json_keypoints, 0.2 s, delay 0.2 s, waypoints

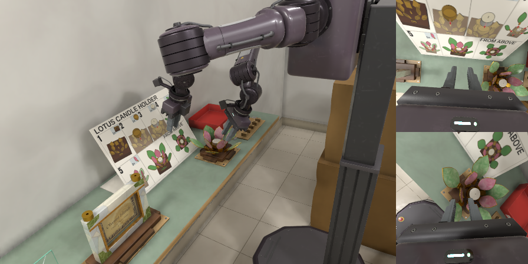R 361 83 120, 46 9 -89, 76 -56 33, 28. L 482 260 222, 35 0 -94, 0 -100 0, 24. Base. Camera -143 982 713, 51 -71 -48, -84 -54 -9
{"right": {"points": [306.1, 72.1, 226.0, 342.7, 96.4, 111.8, 378.9, 69.6, 127.7]}, "left": {"points": [440.1, 260.0, 335.0, 481.7, 237.4, 222.5, 481.7, 281.7, 222.3]}, "base": [0.0, 0.0, 0.000]}

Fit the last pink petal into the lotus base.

{"right": {"points": [282.2, 59.8, 307.9, 303.8, 95.1, 186.5, 371.6, 43.8, 217.3]}, "left": {"points": [440.4, 260.2, 335.6, 482.1, 237.0, 223.3, 482.3, 281.3, 223.0]}, "base": [0.3, -0.6, 0.000]}
